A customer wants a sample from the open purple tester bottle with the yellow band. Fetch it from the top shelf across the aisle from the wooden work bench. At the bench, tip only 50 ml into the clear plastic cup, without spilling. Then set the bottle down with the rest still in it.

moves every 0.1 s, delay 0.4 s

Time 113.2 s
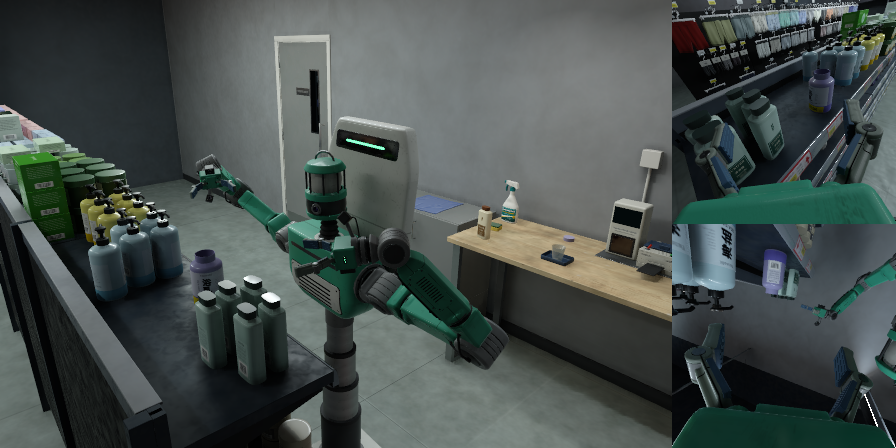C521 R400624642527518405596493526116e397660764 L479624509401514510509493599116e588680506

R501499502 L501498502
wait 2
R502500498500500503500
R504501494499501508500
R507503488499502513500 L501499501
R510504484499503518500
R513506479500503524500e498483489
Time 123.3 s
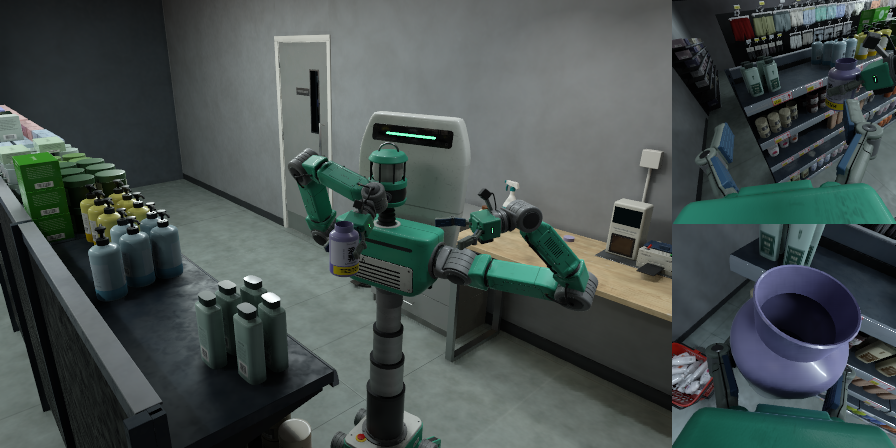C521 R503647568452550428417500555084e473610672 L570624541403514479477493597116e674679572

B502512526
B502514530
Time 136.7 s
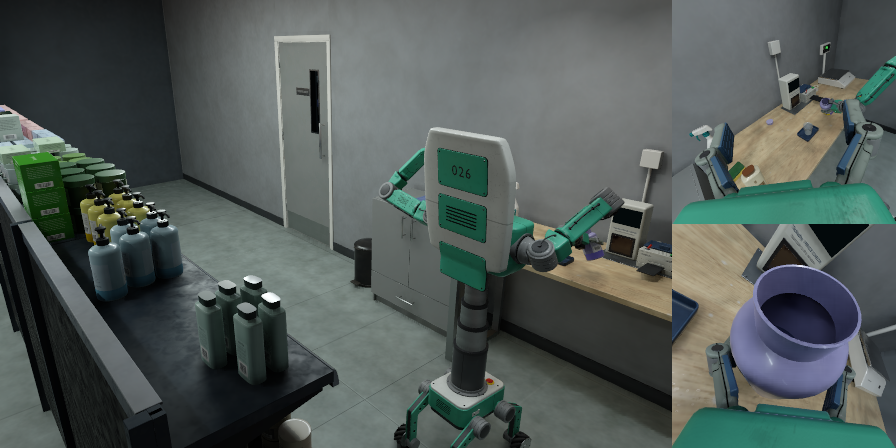C521 R816748817584541536555445437084e775667735 L684645889599514490491493401116e575701892

R493501519488500489500
R493501515489500490500e485516525
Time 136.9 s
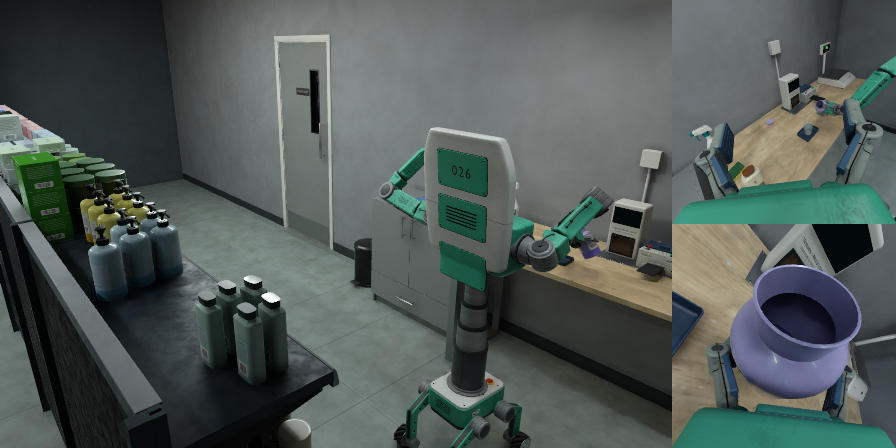C521 R815749824586538533550434444084e771669745 L684645889599514490491493401116e575701892

R494500511491500492500e488514519
R496500507493500494500
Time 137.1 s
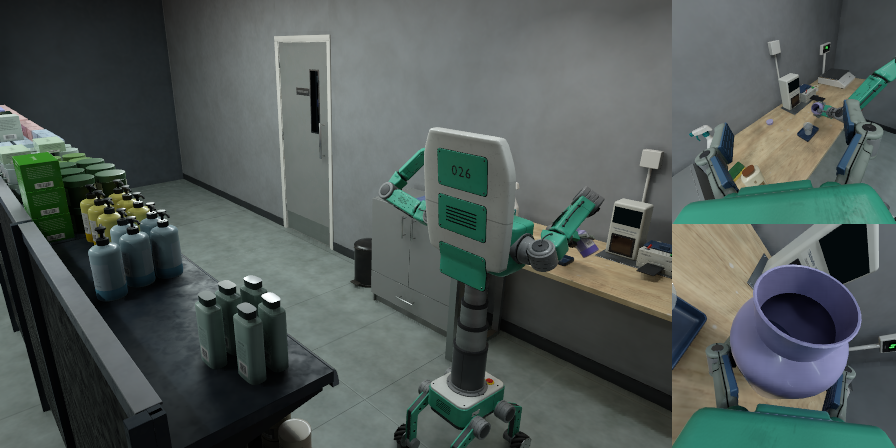C521 R814750830589533530544425451084e766672753 L684645889599514490491493401116e575701892

R497499504496499496500
hold
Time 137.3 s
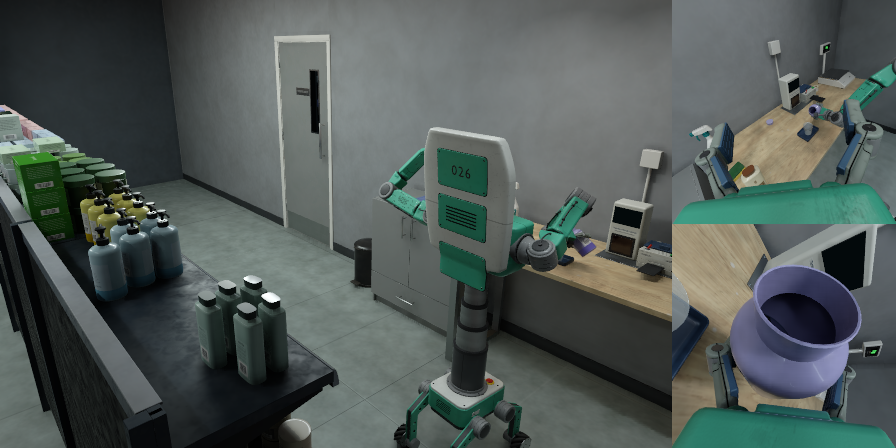C521 R813751834592529528539418457084e762675758 L684645889599514490491493401116e575701892

hold
hold
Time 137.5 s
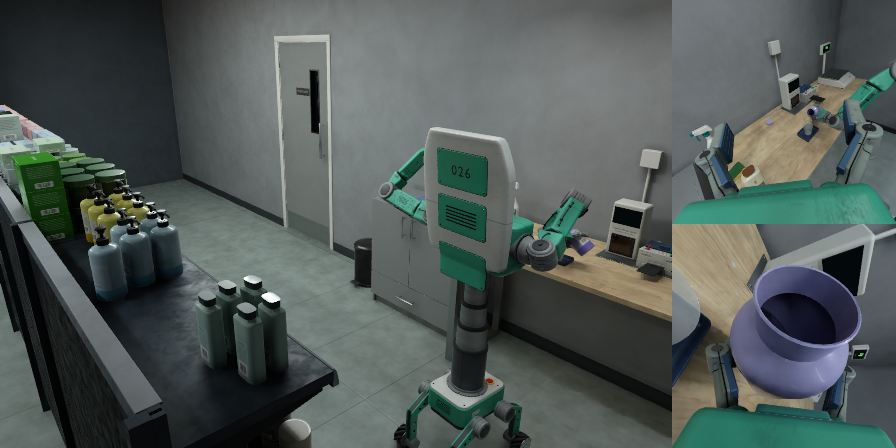C521 R812752836593526526535415461084e760677761 L684645889599514490491493401116e575701892

R500497498497501497500
R500496498494501495500
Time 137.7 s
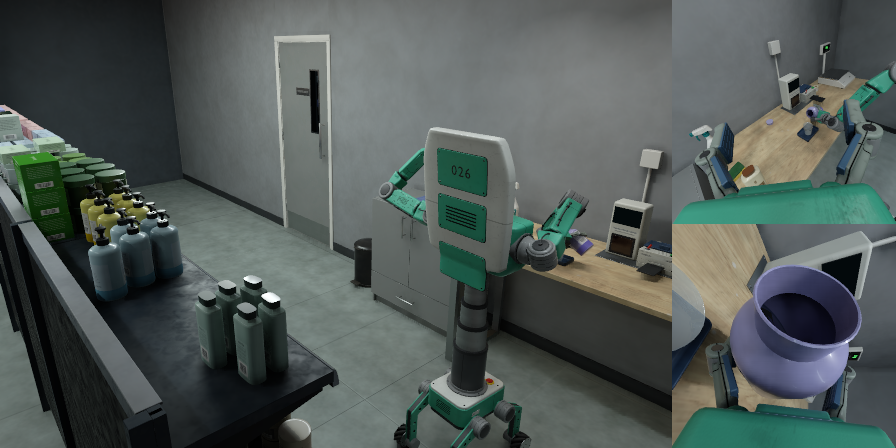C521 R812752836593525527534414463084e760677762 L684645889599514490491493401116e575701892

R500499497492501493500
R500501497492500492500e499514507
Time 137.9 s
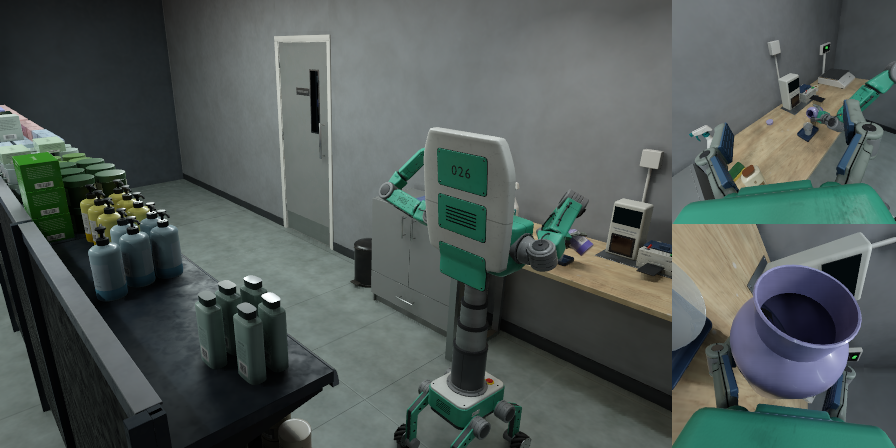C521 R812752836593525527534414463084e760677761 L684645889599514490491493401116e575701892

R500505497492500492500e504519505
R501505497492500493500e503518505
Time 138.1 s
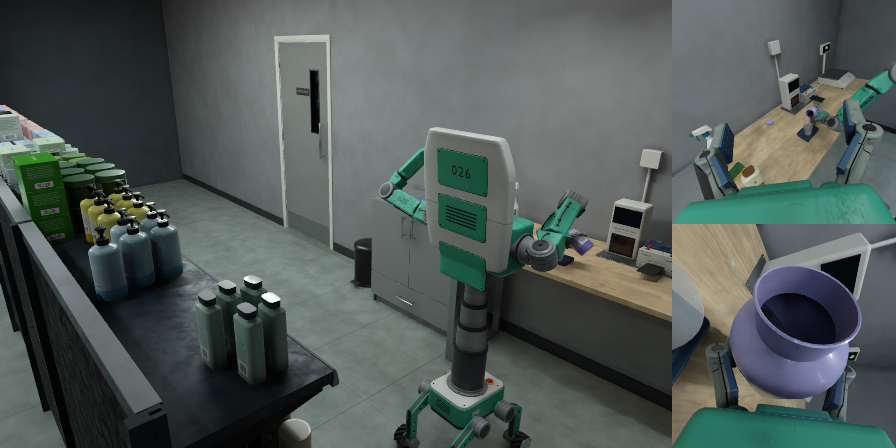C521 R812751836594523525531411466084e758678763 L684645889599514490491493401116e575701892

R500504498493500494500
R499500498494500495500
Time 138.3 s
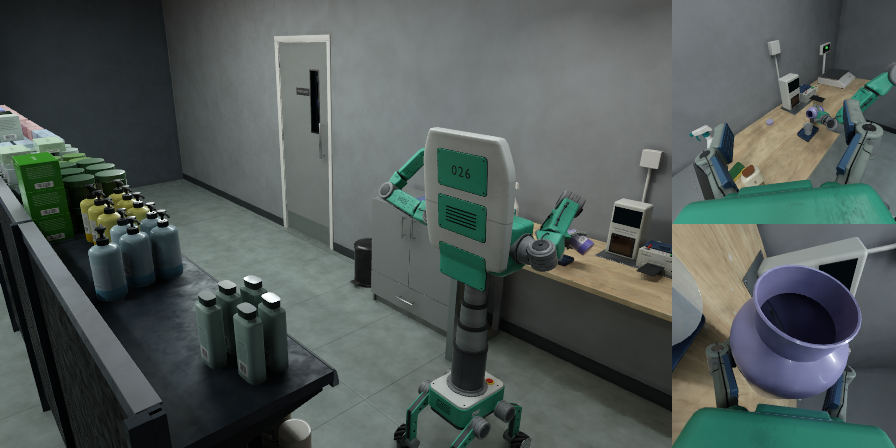C521 R812752836595519523525408472084e758679764 L684645889599514490491493401116e575701892

R499497499496500496500
R499496498
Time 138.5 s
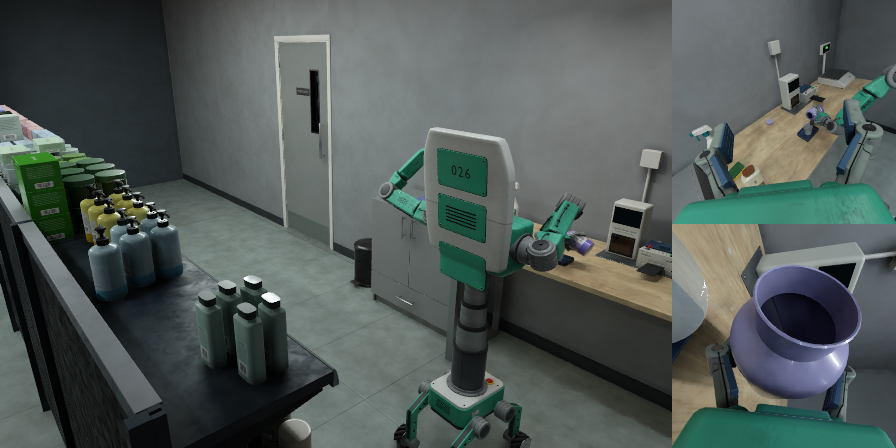C521 R812754836596515522521405477084e759683765 L684645889599514490491493401116e575701892

R499497498499500499500
hold
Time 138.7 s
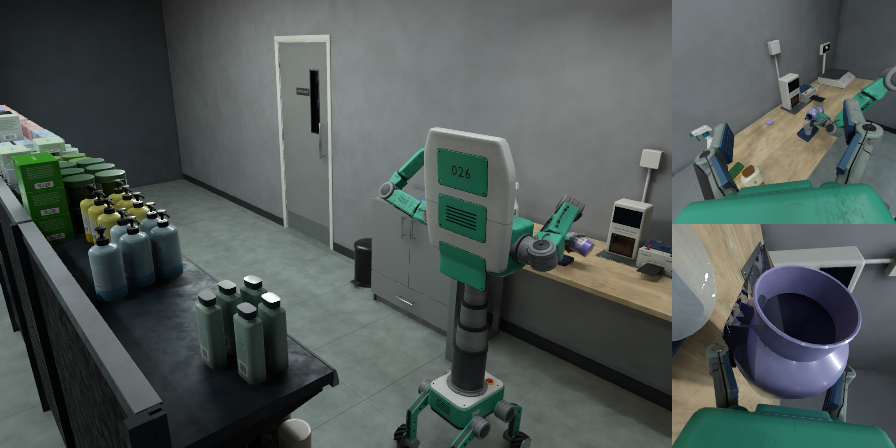C521 R812754836597513522517403481084e758684766 L684645889599514490491493401116e575701892

hold
R500497498499500499500
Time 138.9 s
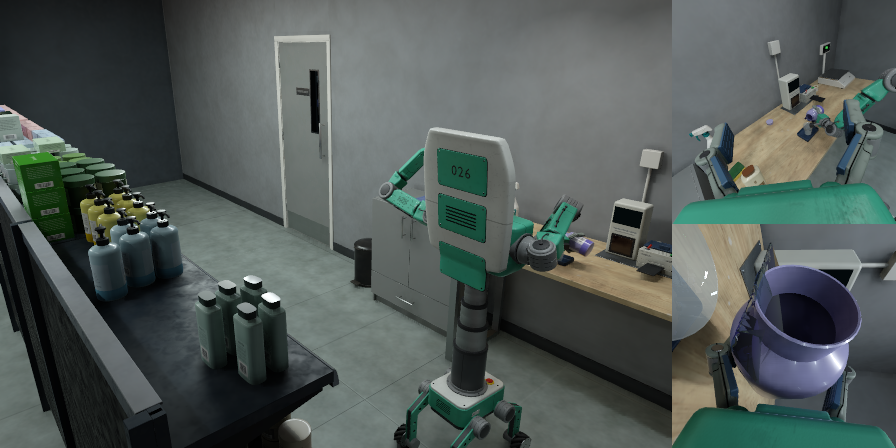C521 R812754836597511522515403483084e757684766 L684645889599514490491493401116e575701892

Re504505499
R499496499498499499500e507506497
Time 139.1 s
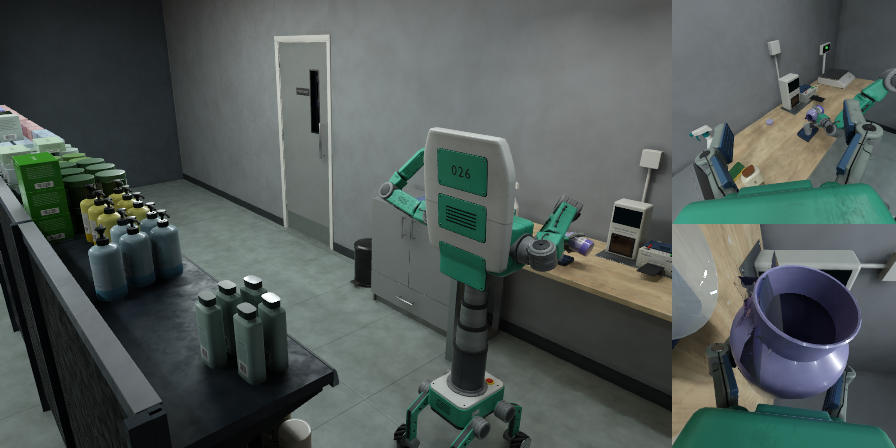C521 R812754836597511522515403483084e757684767 L684645889599514490491493401116e575701892

Re506506498
R499496499499500499500
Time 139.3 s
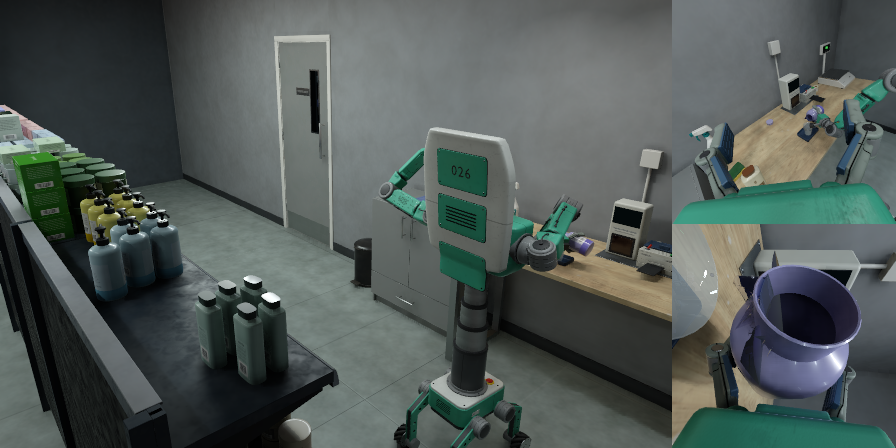C521 R812754836597511522515402484084e757684767 L684645889599514490491493401116e575701892

hold
R499497498500500499500
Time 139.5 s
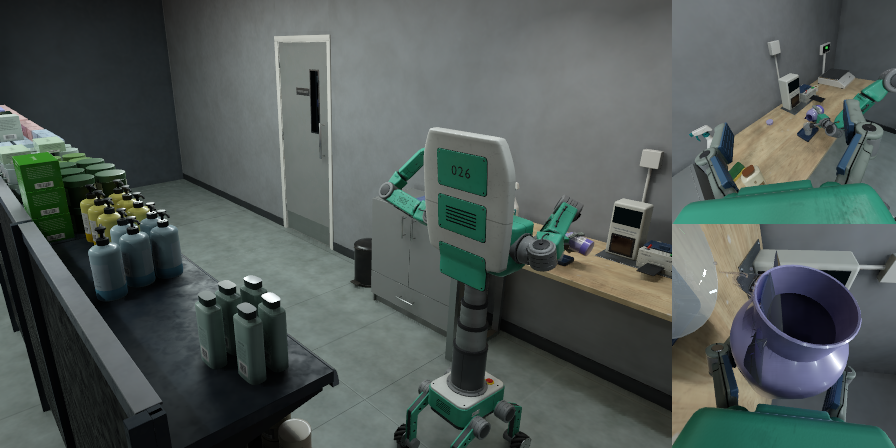C521 R812754836597511522514402485084e759685766 L684645889599513490491493401116e575701892

hold
hold
